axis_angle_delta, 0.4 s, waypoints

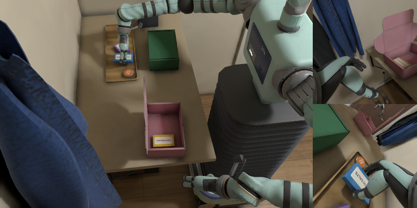R 573 -317 907, 17 -2 -98, 12 99 0, 51, tips 13 7 105, 18 71 106, 3 71 106. L 357 362 1006, 4 -49 -87, -100 1 -5, 66, tips 13 0 105, 18 -79 106, 3 -78 105. Base. Camera 518 695 1881, -6 -59 -80, -99 11 -1

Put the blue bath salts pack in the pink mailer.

right position: -1.9 3.4 7.2; rotation: 0.58 0.65 0.49 0.1; gripper: 3.7; thumb: 0.1 1.0 -0.1; index: 0.0 -0.8 0.0; middle: 0.0 -0.4 0.0
left position: 0.0 0.0 0.0; gripper: 6.6; thumb: 0.0 0.0 0.0; index: 0.0 0.0 0.0; middle: 0.0 -0.1 0.0
base: 0.0 0.0 0.0
